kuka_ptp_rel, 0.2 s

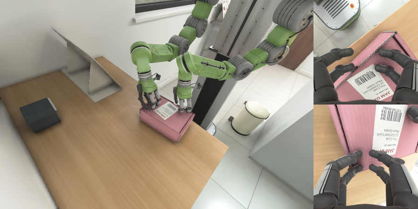R joints -3 14 38 55 152 132 49, 578 -87 98, 1 34 -94, -2 94 34, 13, tips 18 -14 146, 18 15 147, -18 15 147, -18 -14 146. L joints -30 -5 57 54 114 148 19, 447 14 75, -6 14 -99, 63 78 7, 46, tips 18 31 131, 18 -31 131, -18 -31 131, -18 27 129. Torso joints 733. Base. Camera 963 218 619, -57 -40 -72, -66 74 11

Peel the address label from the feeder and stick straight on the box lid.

R: GRIP(18.8)
L: PTP_REL {A1 0.01, A2 -0.03, A3 0.43, A4 -0.24, A5 -0.30, A6 0.36, A7 -0.31}
L: GRIP(46.0)
L: SET_ring({ring_x 0.0, ring_y 1.1, ring_z 0.1})
